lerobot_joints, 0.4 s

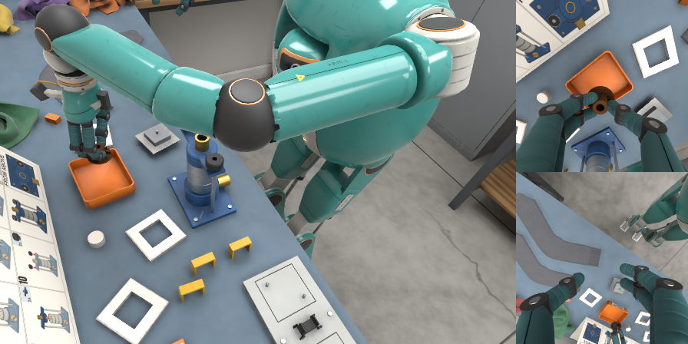R joints 104 92 -63 133 115 -94 -62, 329 -252 252, 0 0 -100, -63 77 0, 50, tips 0 -34 145, 12 33 146, -12 33 147. L joints 98 24 -66 64 -98 93 -63, 556 -10 105, 0 0 -100, -54 -84 0, 12, tips 0 15 145, 12 -14 146, -12 -14 146. Torso joints 449. Base. Camera 560 542 629, -38 -55 -75, -88 45 12
{"right_j1.pos": 104.3, "right_j2.pos": 92.2, "right_j3.pos": -62.6, "right_j4.pos": 133.5, "right_j5.pos": 114.9, "right_j6.pos": -93.7, "right_j7.pos": -61.8, "right_grip.pos": 40, "right_thumb_x.pos": 0.0, "right_thumb_y.pos": -33.8, "right_thumb_z.pos": 145.3, "right_index_x.pos": 11.5, "right_index_y.pos": 33.0, "right_index_z.pos": 146.2, "right_middle_x.pos": -11.5, "right_middle_y.pos": 33.4, "right_middle_z.pos": 146.6, "left_j1.pos": 98.5, "left_j2.pos": 24.3, "left_j3.pos": -66.1, "left_j4.pos": 64.4, "left_j5.pos": -98.5, "left_j6.pos": 93.1, "left_j7.pos": -63.4, "left_grip.pos": 9, "left_thumb_x.pos": 0.0, "left_thumb_y.pos": 14.7, "left_thumb_z.pos": 144.8, "left_index_x.pos": 11.5, "left_index_y.pos": -14.2, "left_index_z.pos": 145.7, "left_middle_x.pos": -11.5, "left_middle_y.pos": -13.7, "left_middle_z.pos": 145.8, "t1.pos": 449.2, "forward.pos": 0.0, "left.pos": 0.0, "turn_left.pos": 0.0}

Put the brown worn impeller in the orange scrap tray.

{"right_j1.pos": 102.8, "right_j2.pos": 96.3, "right_j3.pos": -62.1, "right_j4.pos": 133.5, "right_j5.pos": 115.1, "right_j6.pos": -93.8, "right_j7.pos": -65.9, "right_grip.pos": 39, "right_thumb_x.pos": 0.0, "right_thumb_y.pos": -33.5, "right_thumb_z.pos": 145.4, "right_index_x.pos": 11.5, "right_index_y.pos": 33.1, "right_index_z.pos": 146.1, "right_middle_x.pos": -11.5, "right_middle_y.pos": 33.5, "right_middle_z.pos": 146.5, "left_j1.pos": 98.2, "left_j2.pos": 24.3, "left_j3.pos": -66.2, "left_j4.pos": 64.4, "left_j5.pos": -98.8, "left_j6.pos": 92.6, "left_j7.pos": -63.5, "left_grip.pos": 0, "left_thumb_x.pos": 0.0, "left_thumb_y.pos": 0.7, "left_thumb_z.pos": 138.8, "left_index_x.pos": 11.5, "left_index_y.pos": -2.1, "left_index_z.pos": 140.7, "left_middle_x.pos": -11.5, "left_middle_y.pos": -2.8, "left_middle_z.pos": 141.8, "t1.pos": 449.2, "forward.pos": 0.2, "left.pos": 0.2, "turn_left.pos": 0.0}
